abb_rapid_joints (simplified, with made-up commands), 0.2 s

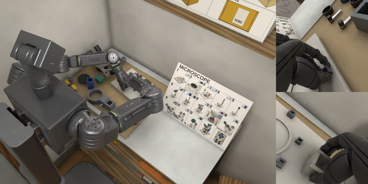R joints 78 12 -115 74 41 -58 98, 597 -27 52, 0 0 -100, 99 -14 0, 33, tips 13 16 105, 20 61 105, 6 61 105, -8 34 51, -17 33 46. L joints 50 24 -62 61 90 -69 -77, 540 92 38, 0 0 -100, 13 99 0, 0, tips 14 -31 104, 23 -51 106, 4 -34 96, -8 -33 50, -18 -33 45. Torso joints 775. Base. Camera -182 -638 1278, 48 40 -78, 64 -77 0
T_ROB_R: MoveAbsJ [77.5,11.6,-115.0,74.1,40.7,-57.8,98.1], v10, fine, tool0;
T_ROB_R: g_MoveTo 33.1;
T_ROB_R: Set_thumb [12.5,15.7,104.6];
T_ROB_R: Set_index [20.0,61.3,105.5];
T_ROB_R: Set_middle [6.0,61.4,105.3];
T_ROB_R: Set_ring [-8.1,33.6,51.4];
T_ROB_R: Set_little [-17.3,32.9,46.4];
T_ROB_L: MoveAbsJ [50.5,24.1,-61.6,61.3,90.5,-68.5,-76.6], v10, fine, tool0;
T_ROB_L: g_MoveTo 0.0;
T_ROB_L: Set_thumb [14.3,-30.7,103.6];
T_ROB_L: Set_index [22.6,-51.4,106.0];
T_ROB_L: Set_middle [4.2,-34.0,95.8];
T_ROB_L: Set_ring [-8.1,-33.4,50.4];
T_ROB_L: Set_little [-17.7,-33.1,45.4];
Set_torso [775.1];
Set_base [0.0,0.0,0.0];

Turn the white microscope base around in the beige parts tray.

T_ROB_R: MoveAbsJ [79.0,13.5,-115.1,74.9,41.8,-53.9,92.7], v50, fine, tool0;
T_ROB_R: g_MoveTo 18.1;
T_ROB_R: Set_thumb [17.6,56.2,87.5];
T_ROB_R: Set_index [17.8,40.5,99.1];
T_ROB_R: Set_middle [4.7,40.6,96.8];
T_ROB_R: Set_ring [-8.1,33.6,49.4];
T_ROB_R: Set_little [-17.3,32.9,44.4];
T_ROB_L: MoveAbsJ [49.4,25.0,-62.0,65.7,87.8,-64.9,-69.1], v100, fine, tool0;
T_ROB_L: Set_thumb [18.3,-66.5,81.6];
T_ROB_L: Set_index [15.6,-25.4,92.0];
T_ROB_L: Set_middle [5.2,-43.0,102.8];
T_ROB_L: Set_ring [-8.2,-33.5,49.3];
T_ROB_L: Set_little [-17.7,-34.1,43.4];
Set_base [-0.1,-0.3,0.0];
